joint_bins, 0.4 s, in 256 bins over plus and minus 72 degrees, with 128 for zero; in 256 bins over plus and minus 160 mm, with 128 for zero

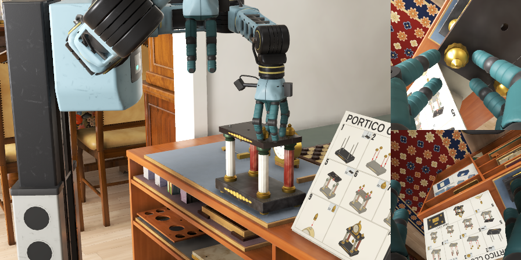R joints 128 73 -85 136 130 -109 -19, 268 -232 424, 0 0 -100, 0 100 0, 112, tips 19 -66 131, 19 66 131, -19 66 131, -19 -66 131. L joints 93 23 -98 101 -89 83 143, 427 25 210, 0 0 -100, 42 91 0, 32, tips 18 24 131, 19 -24 131, -19 -24 131, -19 24 131. Torso joints 752. Base. Camera 276 -1463 603, -2 97 -25, 100 1 -2

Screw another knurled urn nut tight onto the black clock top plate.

129 127 129 126 129 127 128 255 128 128 128 128 128 128 128 128 128 128 128 128 132 129 126 129 131 127 158 73 128 128 128 128 128 128 128 128 128 128 128 128 123 128 128 128
